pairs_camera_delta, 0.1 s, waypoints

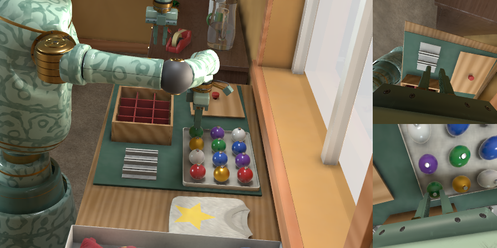R 36 -7 1849, -10 85 51, 1 51 -86, 24. L -97 -303 2084, -9 86 51, 100 8 5, 20. Base. Camera 1768, 9 -86 -51

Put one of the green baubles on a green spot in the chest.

R: position x=-1 y=+5 z=+3 rotation rx=+0.0 ry=+0.1 rz=+0.3 | L: position x=+0 y=+0 z=+1 rotation rx=+0.2 ry=-0.4 rz=+0.0 | base forward=+0 left=-1 turn_left=+0.0
